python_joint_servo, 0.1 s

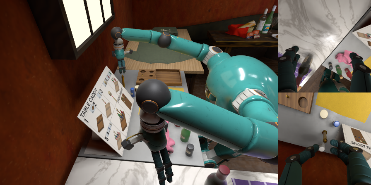R joints 134 42 -84 34 103 -104 -84, 676 -193 192, -1 1 -100, -28 96 1, 28, tips 0 -23 145, 12 22 147, -12 22 147. L joints 151 94 -99 75 -72 111 -50, 498 468 267, 0 -1 -100, 47 -88 1, 126, tips 0 75 145, 12 -74 147, -12 -74 147. Torso joints 348. Base. Camera 510 730 711, 5 -79 -61, -100 -3 -4
right.servo_j([2.332, 0.739, -1.458, 0.596, 1.792, -1.810, -1.467])
right.gripper.move(0.028)
right.move_thumb(0.000, -0.023, 0.145)
right.move_index(0.012, 0.022, 0.147)
right.move_middle(-0.012, 0.022, 0.147)
left.servo_j([2.630, 1.641, -1.721, 1.302, -1.263, 1.945, -0.865])
left.gripper.move(0.126)
left.move_thumb(0.000, 0.075, 0.145)
left.move_index(0.012, -0.074, 0.147)
left.move_middle(-0.012, -0.074, 0.147)
torso.move(0.348)
base.move(0.000, 0.000, 0.000)

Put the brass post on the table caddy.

right.servo_j([2.334, 0.714, -1.462, 0.540, 1.782, -1.812, -1.499])
right.move_index(0.012, 0.022, 0.146)
right.move_middle(-0.012, 0.022, 0.146)
